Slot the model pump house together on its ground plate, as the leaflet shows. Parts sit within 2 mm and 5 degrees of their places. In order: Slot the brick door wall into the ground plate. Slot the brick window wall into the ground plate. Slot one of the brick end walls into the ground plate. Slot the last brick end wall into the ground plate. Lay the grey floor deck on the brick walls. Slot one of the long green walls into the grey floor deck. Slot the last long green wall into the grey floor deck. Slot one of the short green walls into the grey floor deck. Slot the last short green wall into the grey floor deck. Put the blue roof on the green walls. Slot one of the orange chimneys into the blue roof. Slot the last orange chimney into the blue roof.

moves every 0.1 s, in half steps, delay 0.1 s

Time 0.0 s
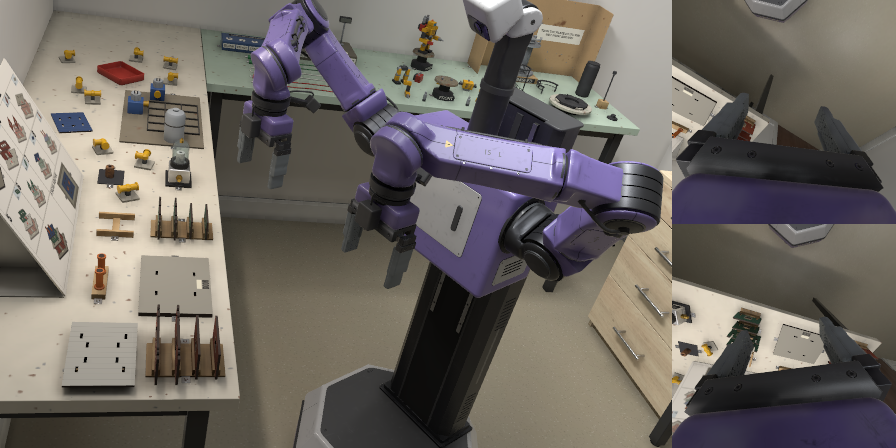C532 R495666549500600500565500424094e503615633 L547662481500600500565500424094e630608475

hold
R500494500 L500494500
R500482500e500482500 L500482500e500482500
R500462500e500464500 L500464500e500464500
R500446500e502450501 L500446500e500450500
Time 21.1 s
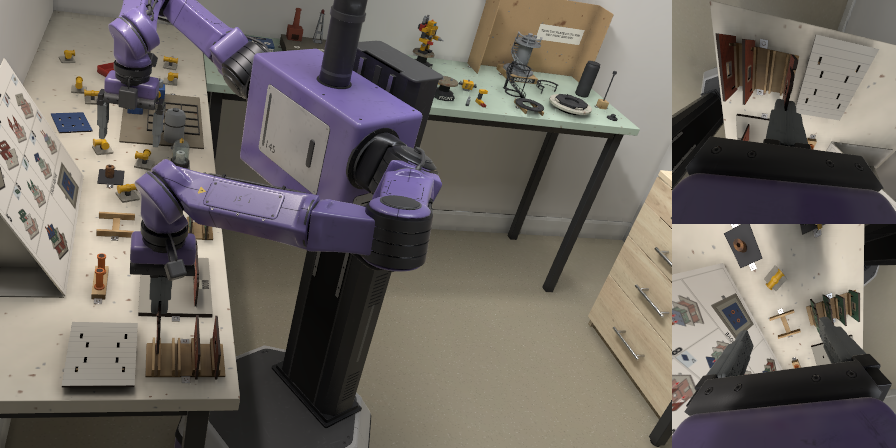C532 R427673573500600500600500505094e420621656 L466692476502600500402502478003e545627456

L473490609502500492500
L470490615502500492500
L472490611502500492500
L474492603502500492500e430482536
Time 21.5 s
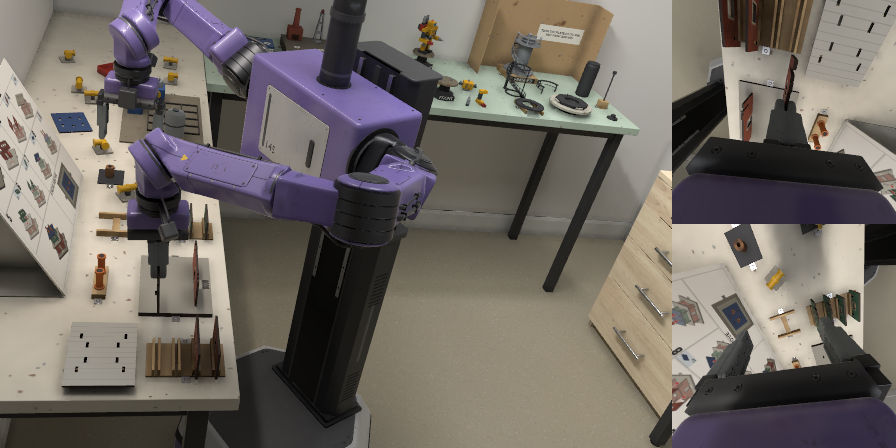C532 R427673573500600500600500505094e420621656 L460690497508600501403508479003e532622462

L480502590503500495500e440494532
L482516578503500495500e446504529
L487532557
L491548534
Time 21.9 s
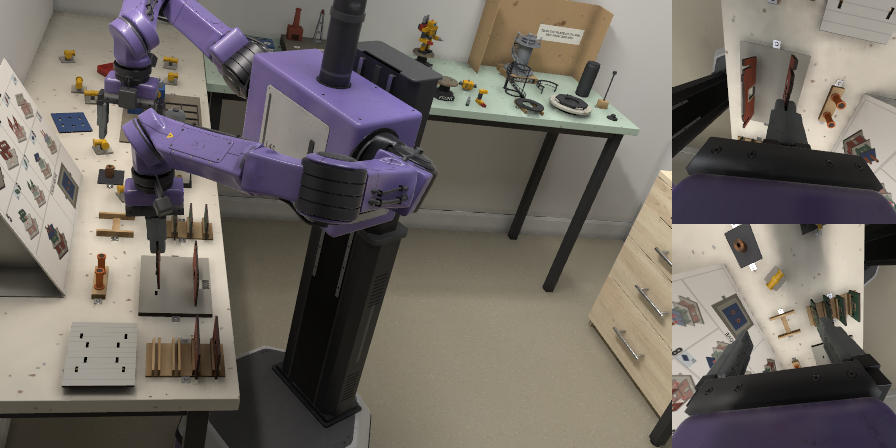C532 R427674573500600500600500506094e420621656 L457692512512599502403512479003e521622468

L495552516
L500540504
L502524501500500500500
hold
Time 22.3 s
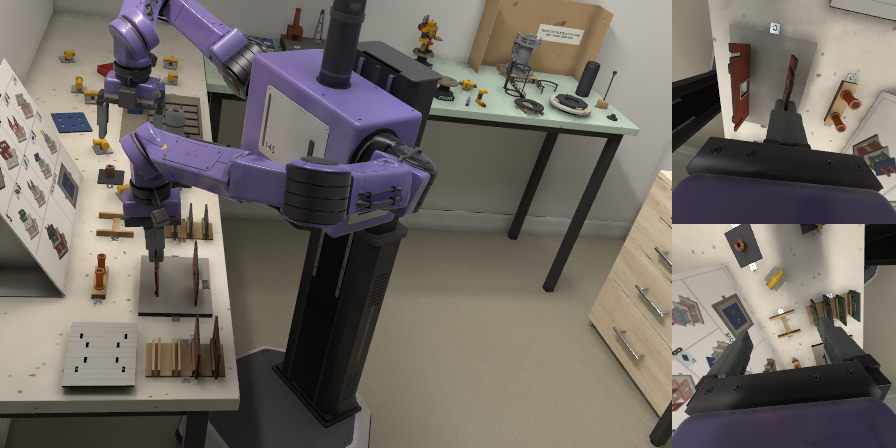C532 R427673573500600500600500505094e420621656 L456700514511599503403512479003e519625468

hold
L500500500
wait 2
L500506500
L500512500
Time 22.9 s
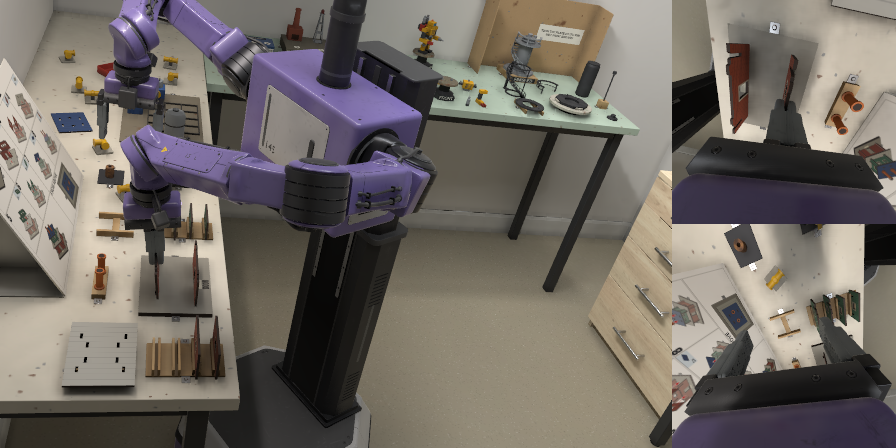C532 R427673573500600500600500505094e420621656 L456700514512599502403512479003e518625468

L500514500
L498510499
L497504498
L494502499
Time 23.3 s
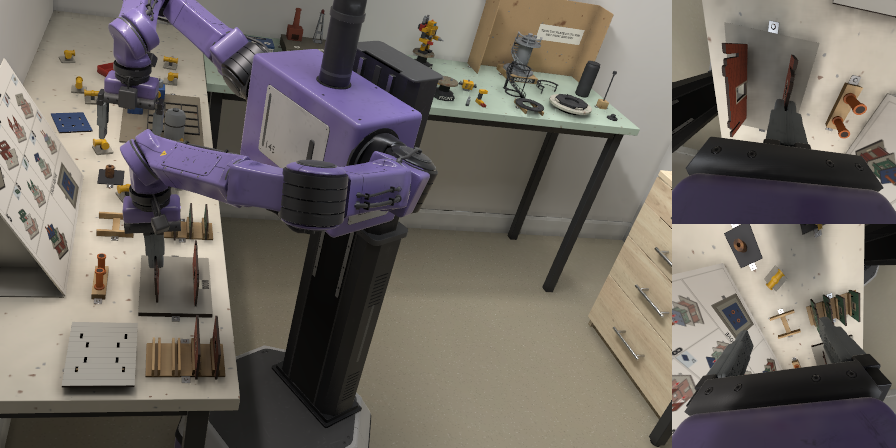C532 R427673573500600500600500505094e420621656 L456702514512599502403512479003e518626468

L492504498500500500500
hold
L498504499499500506500e507508492
L503504499496500514500
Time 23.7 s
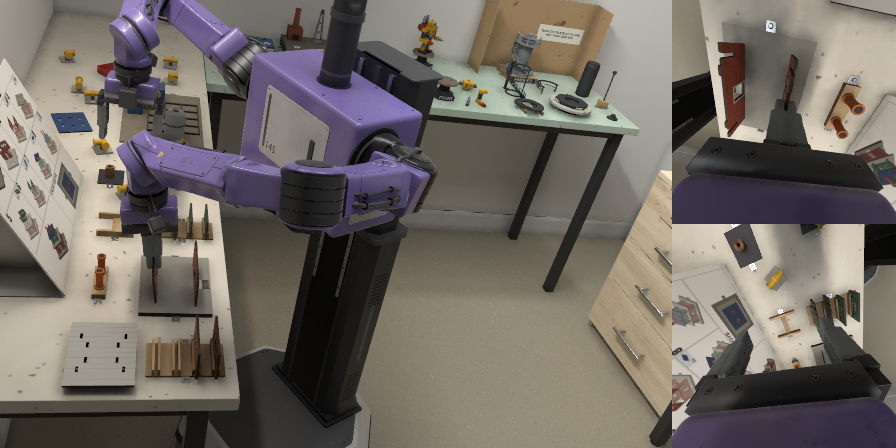C532 R427673573500600500600500505094e420621656 L455703513513599503403513479003e517627468

L507504500495500520500
L509506501496500519500
L506504501497500512500
L503504499
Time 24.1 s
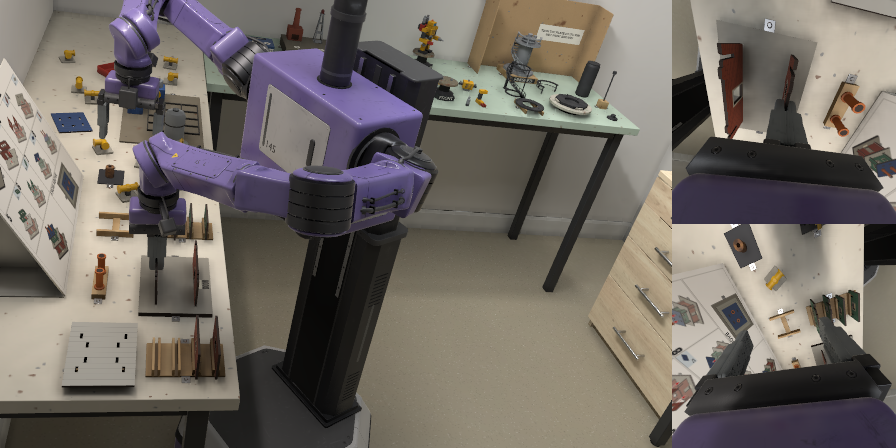C532 R428673573500600500600500505094e420621656 L457704514501600500402501478003e522627465

hold
L500502500
hold
hold
L500502500500500500512
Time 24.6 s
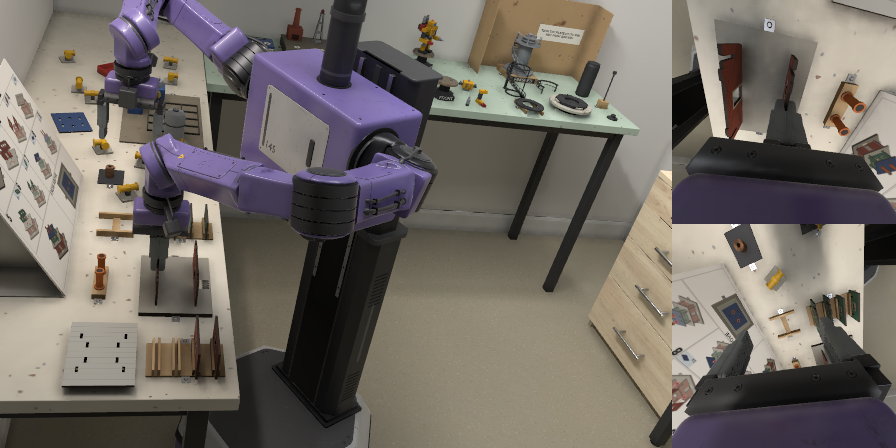C532 R427673573500600500600500505094e420621656 L457704514500600500402500479003e522627465

hold
hold
hold
L502490501
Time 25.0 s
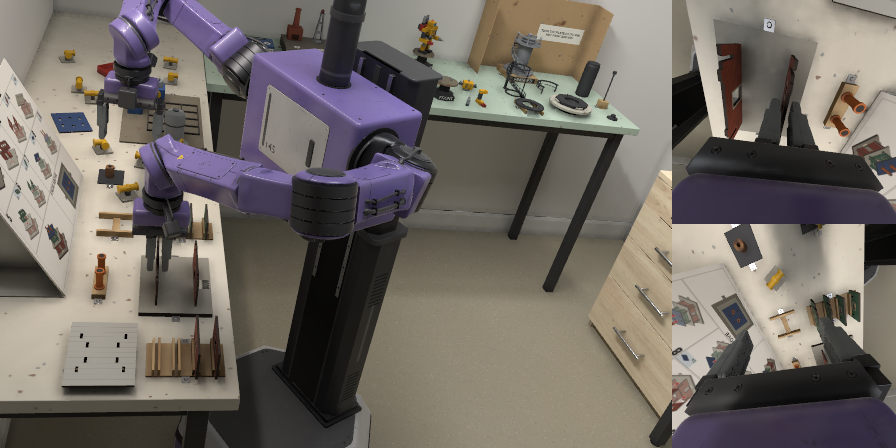C532 R427674573500600500600500505094e420621656 L457704514500600500402500479015e522627465

L502472501
L502452497
L504436493e516472500
L511436481e530474492
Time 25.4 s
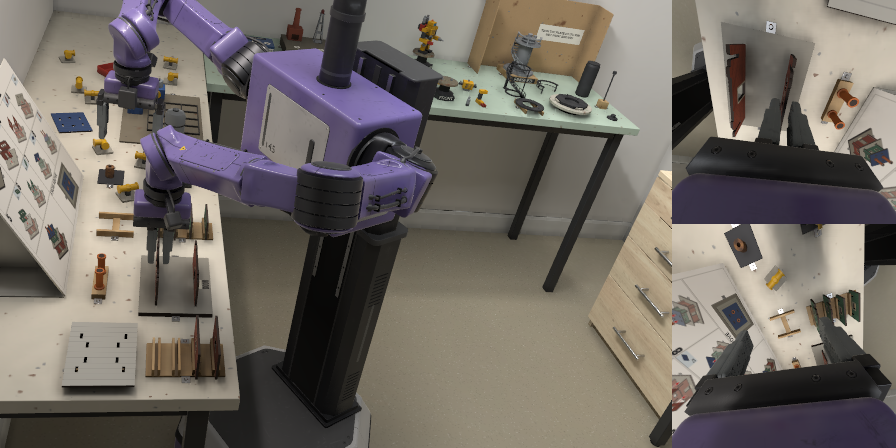C532 R427673573500600500600500505094e420621656 L457698513500600500402500479015e523624465

L524446463e544482484
L536466442e562492474
L547486423e575504467
L555500410e586516464
